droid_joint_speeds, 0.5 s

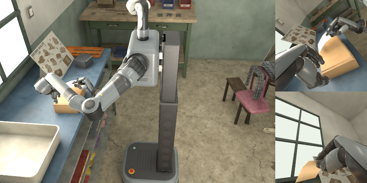R joints 17 23 -67 101 88 92 -50, 525 -42 984, 100 1 -7, 7 -53 85, 0, tips 16 40 123, 24 51 125, 6 44 69, -13 41 60. L joints 45 57 -42 99 99 -63 -42, 583 139 999, 2 -9 -100, -19 98 -10, 35, tips 17 -21 124, 26 -72 125, 6 -72 125, -15 -73 121. Torso joints 726. Base. Camera -42 1313 1981, 8 -79 -61, -100 -8 -2

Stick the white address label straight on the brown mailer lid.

[-0.10, 0.03, 0.07, 0.11, 0.26, -0.16, -0.14, 1.00, 0.000, 0.000, 0.000, 0.000, 0.000, 0.000, 0.000, 0.000, 0.000, 0.000, 0.000, 0.000, 0.33, -0.51, -0.30, -0.23, -0.32, -0.06, 0.21, 0.64, 0.000, 0.000, 0.000, 0.000, 0.000, 0.000, 0.000, 0.000, 0.000, 0.000, 0.000, 0.000, 0.000, 0.000, 0.000, 0.000]
